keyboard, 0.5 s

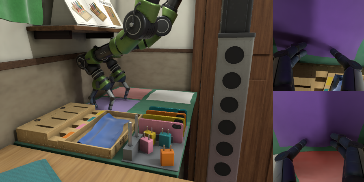R -105 327 1163, 0 100 -1, -95 0 32, 64, tips 0 -41 145, 12 40 147, -12 39 147. L -169 329 981, 0 100 0, 95 0 -32, 63, tips 0 41 145, 12 -39 146, -12 -39 146. Base. Camera 350, 0 25 97, 100 1 0

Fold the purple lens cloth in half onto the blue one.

R> f2 L> a1 f2
